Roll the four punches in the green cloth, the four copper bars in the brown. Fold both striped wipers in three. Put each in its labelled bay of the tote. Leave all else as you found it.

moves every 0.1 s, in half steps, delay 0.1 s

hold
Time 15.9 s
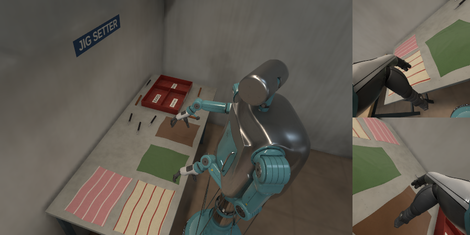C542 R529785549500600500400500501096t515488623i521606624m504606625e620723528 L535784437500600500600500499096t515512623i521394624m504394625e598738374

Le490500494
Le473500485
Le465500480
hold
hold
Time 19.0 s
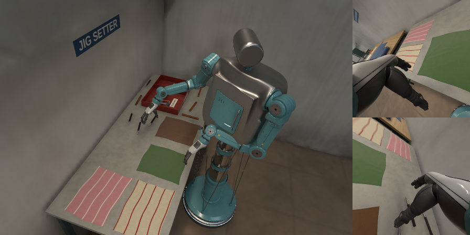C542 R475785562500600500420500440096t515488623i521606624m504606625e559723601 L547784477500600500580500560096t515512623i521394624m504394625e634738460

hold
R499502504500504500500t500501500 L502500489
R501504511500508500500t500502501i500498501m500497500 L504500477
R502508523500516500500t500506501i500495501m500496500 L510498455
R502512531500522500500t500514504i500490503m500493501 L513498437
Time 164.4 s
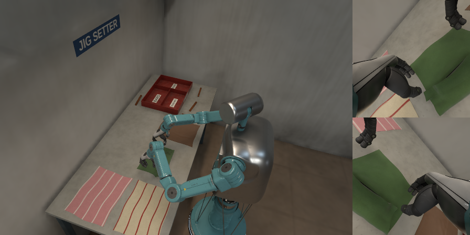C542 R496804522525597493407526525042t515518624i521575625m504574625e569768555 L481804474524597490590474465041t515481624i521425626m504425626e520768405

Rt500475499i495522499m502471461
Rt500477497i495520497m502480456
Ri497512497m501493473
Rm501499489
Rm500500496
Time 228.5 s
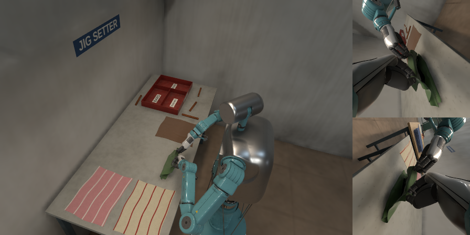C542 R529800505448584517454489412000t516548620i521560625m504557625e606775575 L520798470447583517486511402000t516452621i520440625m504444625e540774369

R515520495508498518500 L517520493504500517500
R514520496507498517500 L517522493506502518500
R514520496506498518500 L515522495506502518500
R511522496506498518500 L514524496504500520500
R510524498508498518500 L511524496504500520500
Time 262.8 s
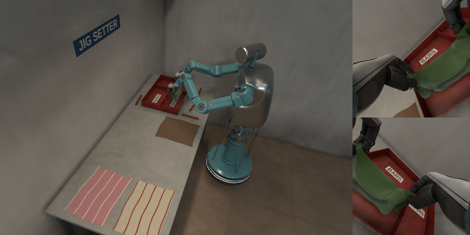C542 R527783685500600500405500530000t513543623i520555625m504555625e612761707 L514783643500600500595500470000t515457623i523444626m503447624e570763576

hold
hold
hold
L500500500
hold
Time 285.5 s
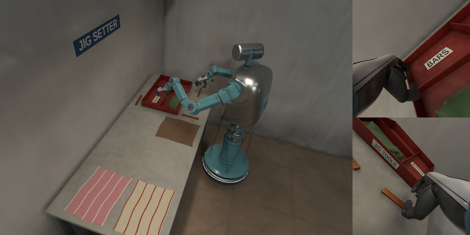C542 R582807710500600500403500525016t517525606i517569608m506543574e672779729 L492796647500600500597500475016t517474606i517432608m506456574e552768580

R479502469500490500500 L501500438500490500500e502502446 B505502476
R478500468500490500500 L500500436500490500500 B505502476
R477500469500490500500 L501502435500490500500 B505502476
R478500468500488500500 L503500436500490500500 B505502475
R478500468500488500500 L503500436500490500500 B505502475
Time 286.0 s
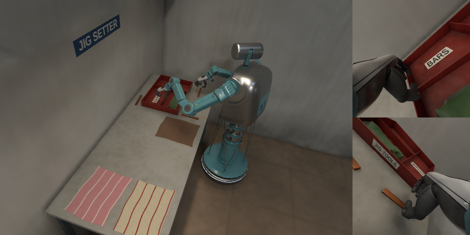C542 R582807710500600500403500525016t517525606i517569608m506543574e672780726 L492797647499600500597501475016t517474606i517432608m506456574e547769577

R478500468499490502500 L503500436498488499500 B505502475
R478500468499490502500 L501500435498488499500 B505502475
R478500468500490500500 L501500435500490500500 B505502475
R478500468500490500500 L501500435500490500500 B505502475
R477500469500490500500 L503500436500490500500 B505502476
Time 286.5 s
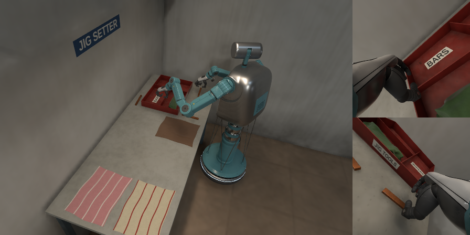C542 R582807710500600500403500525016t517525606i517569608m506543574e673781723 L492796647499600500597501475016t517474606i517432608m506456574e542769575

R478498470500490500500 L503500436498488499500 B505503476
R479500469500488500500 L501500438498490499500 B505503476
R478500468500488500500 L500500436501490498500e506478441 B505502476
R478500470500490500500 L501500438500490500500 B505501476
R479500469500490500500 L503500439500490500500 B505502476
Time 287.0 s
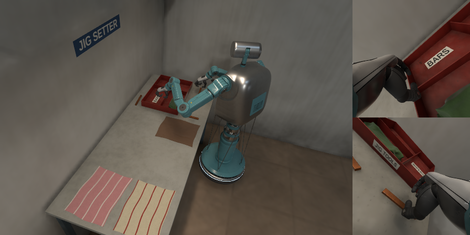C542 R581807710500600500403500524016t517525606i517569608m506543574e673781720 L492797646500600500597500475016t517474606i517432608m506456574e537766572

R481500470500490500500 L501500440500490500500 B505502477
R479500469500490500500 L501500440498490499500 B505502478
R480500472500492500500 L502500443498490499500 B504502478
R481500473500492500500 L503500444500490500500 B504502478
R481498473500492500500 L502500446500490500500e511468451 B504502479
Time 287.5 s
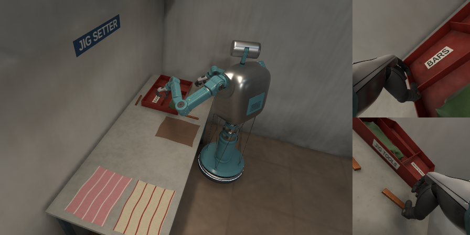C542 R581807710500600500403500524016t517525606i517569608m506543574e673781717 L492797646500600500597500475016t517474606i517432608m506456574e532759569

R483500474500490500500 L502500449500492500500e514472454 B504502480
R481500476500490500500 L501500450498492499500e517480459 B504501481
R483500474500492503500 L502500452498492499500e522494463 B504501481
R484500476500494503500 L501500453500492500500e526504467 B504502482
R486502477500494500500 L500502455500492500500e528512468 B504502483
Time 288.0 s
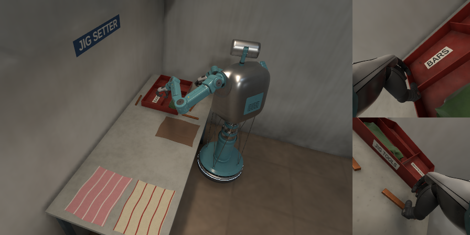C542 R582807710499600500403499524016t517525606i517569608m506543574e674781715 L492796646500600500597500475016t517474606i517432608m506456574e530754568

R484500478500492500500 L500500457500494500500 B503501484
R487500481500492500500 L501500459499494502500 B503501484
R487498481500494500500 L502498462499494502500 B503501485
R486500483500494500500 L500500463498494499500 B503501486
R488500484500494500500 L500502466498494499500 B503501487
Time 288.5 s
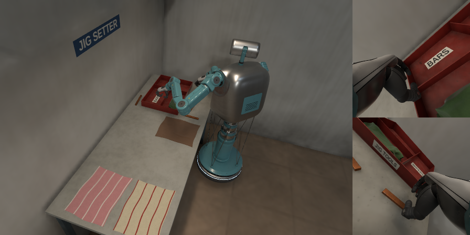C542 R581807710500600500403500524016t517525606i517569608m506543574e674781713 L492796646499600500597501475016t517474606i517432608m506456574e533758569

R489500485500494500500 L501500469500494500500 B502501488
R491500486 L501500472500496500500 B502501490
R492500488500496500500 L500502473500496500500 B502501491
R492500488 L501500477500496500500 B502501491
R492500491500496500500 L500500482500496500500 B502501492
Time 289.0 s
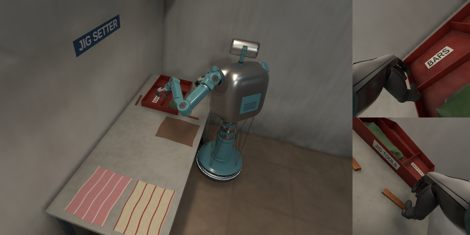C542 R581807710500600500403500524016t517525606i517569608m506543574e674781712 L492797646500600500597500475016t517474606i517432608m506456574e536761570

R494500492 L502500483 B501501493
R495500493500498500500 L500500484500498500500e508496491 B501500494
R495500493500498500500 L501500487500498500500 B501500495
R498500496 L499500492 B501500497
R497500497 B500501498
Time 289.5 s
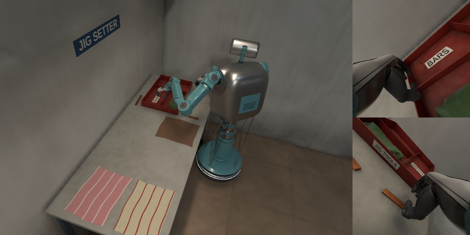C542 R581807710500600500403500524016t517525606i517569608m506543574e674781711 L492796646500600500597500475016t517474606i517432608m506456574e537761570

L500500497
L500500497
hold
hold
hold
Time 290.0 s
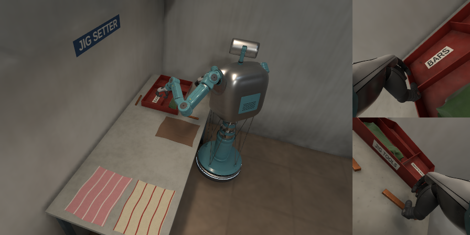C542 R581807710500600500403500524016t517525606i517569608m506543574e674781711 L492796646500600500597500475016t517474606i517432608m506456574e537762570

L493500502
R502500501 L483500507
R502502504 L468500512
R502502504 L459500517
R502504504500502500500 L452500519500498500500
R502506504 L449500519
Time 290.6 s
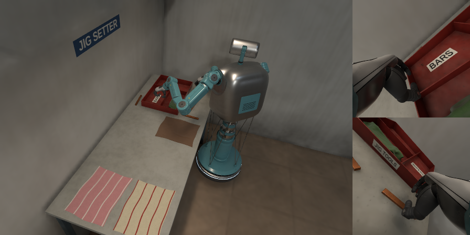C542 R581807710500600500403500524016t517525606i517569608m506543574e674781711 L486797648500600500597500475016t517474606i517432608m506456574e534760573

R502506504 L449500519
R502508504i500499500 L450500520
R502508504 L450502520
R502510504500502500500 L450502520502498501500
R500510503 L449502519e471470525
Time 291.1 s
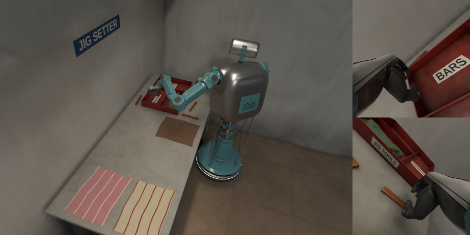C542 R582809711500600500403500525016t517525606i517568608m506543574e675782711 L473797653500600500597500476016t517475606i517432608m506456574e526756580

R502512501 L450502518e471466525
R502512501 L452502519t500499500e472470529
R500514503 L450502520500498500500
R500514503 L450502520
R502514501 L450504520
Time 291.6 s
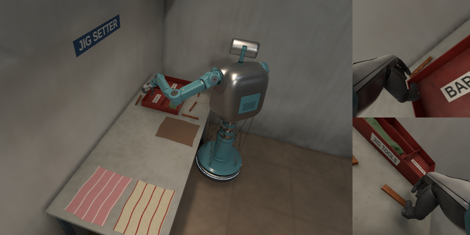C542 R582812712500600500403500526015t517525606i517568608m506543574e676782710 L460798658500600500597499477015t517474606i517432608m506456574e518748587

R502516501 L450508518502498501500
R500520500 L449510516
R500524500 L452514516
R500526500 L455520519
R500526503 L456522520502498501500
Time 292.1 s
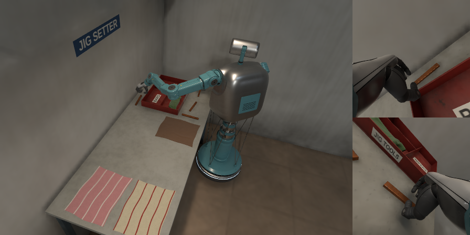C542 R582817712500600500403500526015t517525606i517568608m506543574e677784709 L447800662501600500598499478015t517474606i517432608m506456574e514746597

R500526503 L457524519
R500520500 L467518514
R501514498 L479512509499500502500
R500506500
L499502502
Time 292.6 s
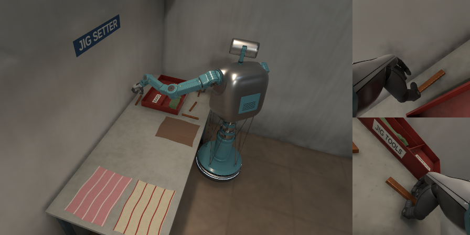C542 R582823712500600500403500526015t517525606i517568608m506543574e678785708 L438805666501600500598500479015t517474606i517432608m506456574e514753610

R500500500
hold
hold
L499502502
L499504502
L499508502t500501500
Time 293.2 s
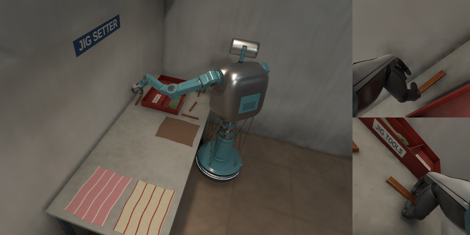C542 R582823712500600500403500526015t517525606i517568608m506543574e678785707 L437805667500600500598500479015t517474606i517432608m506456574e514754610

L500510503
L500512503
L500512503
L500512500i500499500
L500512500
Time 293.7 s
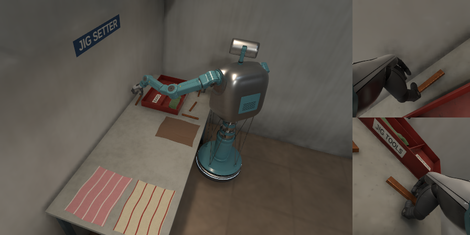C542 R582823712500600500403500526015t517525606i517568608m506543574e678785707 L437808667500600500598500479016t517474606i517432608m506456574e514755612

L500512500
L500512503
L500512500
L500512500
L500512500
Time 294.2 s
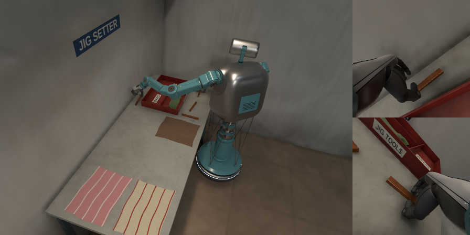C542 R582823713500600500403500526015t517525606i517568608m506543574e678785707 L437811667500600500598500479016t517474606i517431608m506456574e515756612

L500512500
L500512500
L500512500
L500512500
L500512500
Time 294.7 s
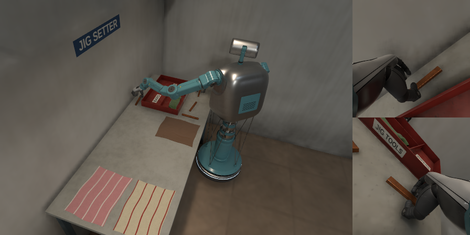C542 R582823712500600500403500526015t517525606i517568608m506543574e678785707 L437814667500600500598500479016t517474606i517431608m506456574e515757613

L500512500
L500512500
L500512500
L500512500
L500512500
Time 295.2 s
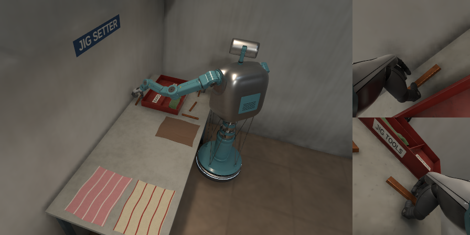C542 R582823712500600500403500526015t517525606i517568608m506543574e678785707 L437817667500600500598500479016t517474606i517431608m506456574e516759614

L500512500
L500512500
L500512500
L500512500
L500512500
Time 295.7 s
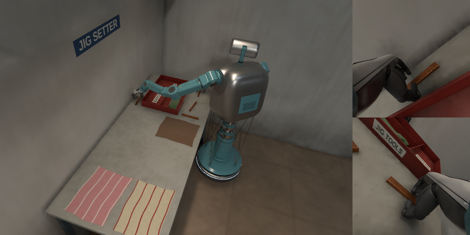C542 R582823712500600500403500526015t517525606i517568608m506543574e678785707 L437820667500600500598500479016t517474606i517431608m506456574e516760615

L500510500
L500510500
L499508502
hold
hold
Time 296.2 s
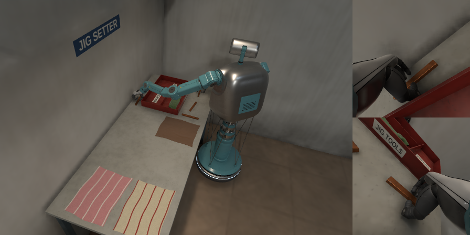C542 R582823712500600500403500526015t517525606i517568608m506543574e678785707 L437823667500600500598500479016t517474606i517431608m506456574e517761617

hold
R500502500 L501502498
R500504500 L501504498
R500508500 L500508500
R500510500 L500510500
R500508500 L500508500
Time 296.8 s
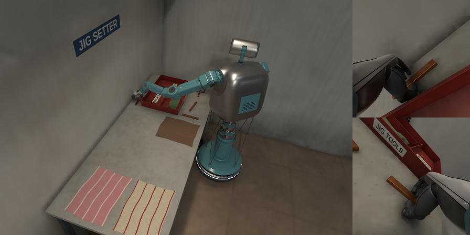C542 R582824713500600500403500526015t517525606i517568608m506543574e678785707 L437824667500600500598500479016t517474606i517431608m506456574e517761617

R500504500 L500506500
L500506500
Ri500501501 L500506500
L502506501
Lt500501500
Lt500501501i499499502
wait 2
Rt500501501i500500501 Lt501499500i500500501
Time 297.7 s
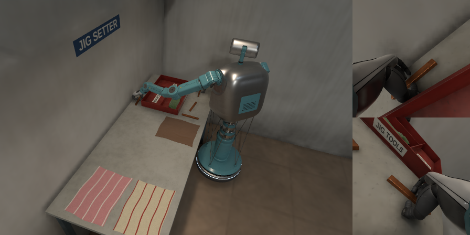C542 R582825713499600500403499526015t517525606i517568607m506543574e678786707 L437824667499600500598501479017t517475606i517432607m506456574e517761618

Rt500504501i500496501 Lt501495500i501505501
hold
R500502500t501504500i501495500 L503504500t500497500i500505500
Ri501495500 Lt499502500i500505500
Rt501502500i501495500 L500504500i500505500
Rt500502500i500495500 Lt500503500
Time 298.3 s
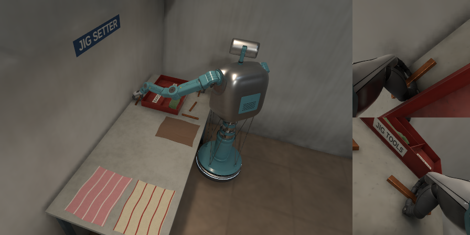C542 R582824713500600500403500526008t518530607i518562608m506543574e678786707 L437825667500600500598500479010t517472606i518438607m506456574e517761618

Rt500503500i499500500 Li500504500
Li500504500
R500500500t500501499i500497499 Li500504501
Rt500504497i501493497m500500497 Li500502501
R500502500t501507496i502491496 Lt500497499i500501499m500500499
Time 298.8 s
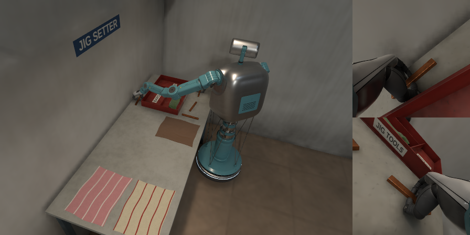C542 R582824712500600500403500526005t518532607i518561608m506543574e678786707 L437824667500600500598500479010t517474606i518443608m506456574e517761618

Rm500500497 Lt500494498i501504497m500500497
Rt501508497i502491496m500500497 Lt501491497i502506496
Rm500500497 Li501506497m500500497
Rm500500497 Lt500495498m500500497
Lm500500497
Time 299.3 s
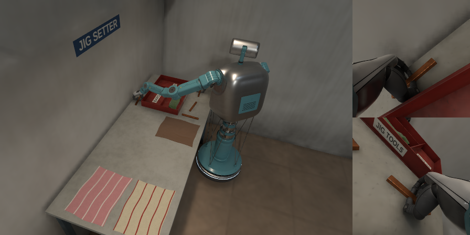C542 R582824712499600500403499526004t518533606i519559608m506544569e678786707 L437824667500600500598500479005t518469606i519442607m506456571e517761618

R498504499m500500497 Lm500500497
L498504499
Rm500500497 Lm500500497
L498502499
R500502500 Lm500500497
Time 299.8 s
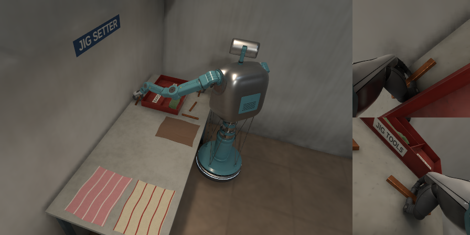C542 R582824712499600500403499526004t518533606i519559608m506544566e678786707 L437824667500600500598500479005t517469607i518442608m506456567e517761618

Rm500501498
hold
Li502509495m500499499
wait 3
R500500500 L500500500
R500494500 L500496500
R500488500 L500488500
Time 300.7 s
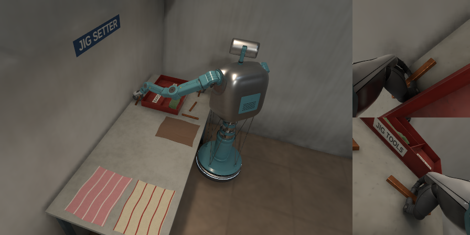C542 R582824712500600500403500526004t518533607i519559608m506545562e678786707 L437824667500600500598500479005t518469607i519442608m506455563e517761617

R499482502 L500482500
R499480502 L498478499
R498478499 L500478500
R498476499 L500476500
R500478500 L500478500
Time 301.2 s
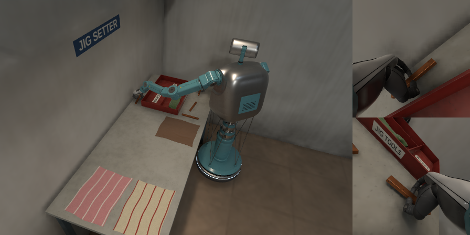C542 R582821713500600500403500526004t518533607i519559608m506545562e677785708 L437821667500600500598500479005t518469607i519442608m506455563e516760616

L500486500
R500494500
hold
hold
hold
Rt501510494i501488493 L500492500t500494495i502511493
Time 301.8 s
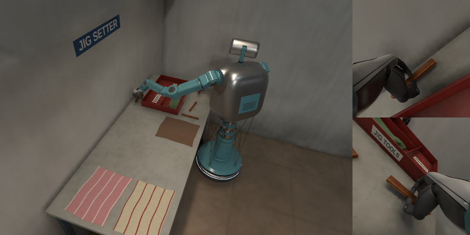C542 R582818713500600500403500526004t518533607i519559608m506545562e677784709 L437818667500600500598500479005t518469607i519442608m506455563e516759615

R500496500t501511494 L500484500i502512493
R500490500t501512494i503487493 L500470500t500490495i502516492
R501486498 L501460498
R501486498 L500454500
R500486500 L500452497500502500500
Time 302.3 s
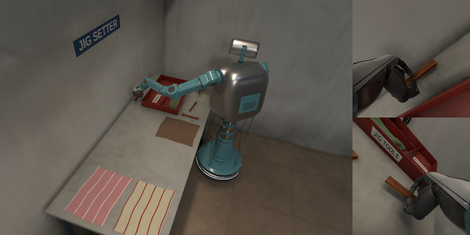C542 R582817712500600500403500526004t518533607i523558609m506545562e677784709 L437813667500600500598500479005t518468607i519442609m506455563e515757613

R500484500 L503452497
R500482497498500499500 L505454494
R498482493498502499500t502513493i497487491 L511458491
R497482492 L516462485500502500500
R498482490 L524468481
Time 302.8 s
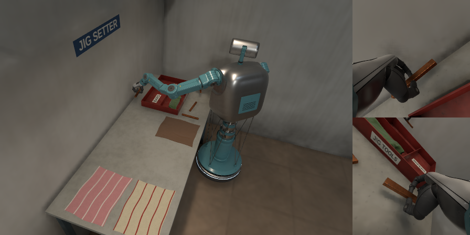C542 R582813712500600500404500526004t518533607i522558609m506545562e676783710 L438801666500600500598500478005t518468608i519442610m506455563e513752608

R498484490 L528470477500504500500
R496488489500502500500i503487492 L532480475
R495488488 L535488475e502448446
R495490488 L538494477500502497500e505454451
R496492489 L541494480500504497500
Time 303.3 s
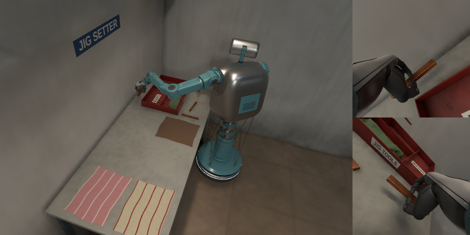C542 R581810710500600500404500527004t519533607i520559609m506545562e674783709 L445796661499600500597501476005t518468608i519442610m506455563e513743595

R496494489 L542496479
R496494489500502500500 L539498476500502500500
R496494489 L538496477
R496494489 L538496477
R495494490 L540498479498502499500
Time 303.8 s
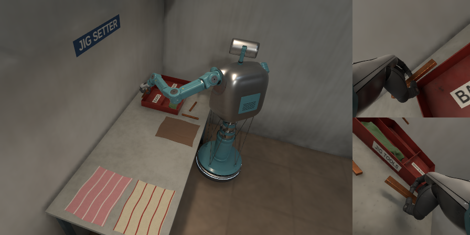C542 R580808706500600500404500528004t519533607i522558609m506545562e672783708 L456795655500600500597501474005t518468608i519442610m506455563e518747585

R495496490 L541500477
R497496492 L540498479
R498496490500502500500 L540498479
R497496492 L540498479500502500500e526516473
R497496492 L540500479e526514473
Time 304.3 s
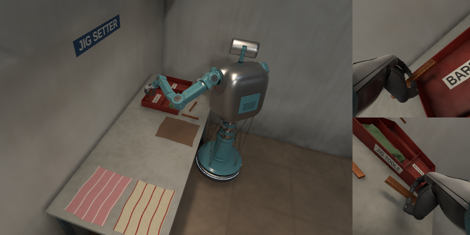C542 R579807704500600499404501529004t519533607i522558609m506545562e670783707 L465795650500600500596500473005t518468608i519442610m506455563e526755579

R497496492t502512494i499487491 L541500480500502500500e528514474
R497496492 L541500480
R497498492 L541502480498502499500
R497498492500502500500t503513493i496486490 L541502480
R497498492 L541502480501502498500
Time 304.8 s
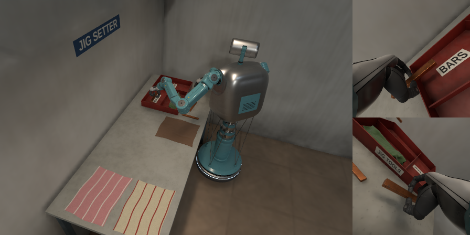C542 R578807702500600500404500529004t518532607i526558609m506545562e669783706 L477795644499600500596501471005t518468608i519442610m506455563e533759572

R497496492 L541502480
R497496492i501487491 L541504480500502500500
R495498493 L539504483
R497498495i503488492e499496504 L530502487498502499500
Re501492511 L518500492
